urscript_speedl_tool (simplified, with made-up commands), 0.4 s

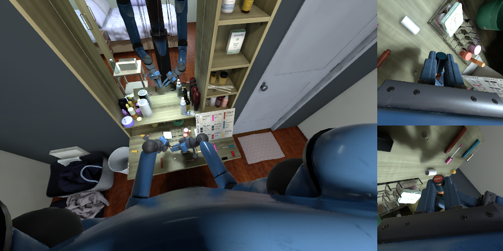R -100 799 321, -80 60 -1, -34 -47 -81, 18. L -151 780 347, 17 87 46, 62 -46 63, 19. Base. Camera 893, 0 85 53, 100 0 0

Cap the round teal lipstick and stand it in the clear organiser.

right: speedl(in_tool([0.000, 0.001, 0.000, 0.00, -0.03, -0.02]), a=5)
right: rq_move(255)
left: speedl(in_tool([-0.053, -0.001, 0.010, -0.01, -0.05, 0.01]), a=5)
left: rq_move(255)
set_base([0.000, 0.000, 0.000])
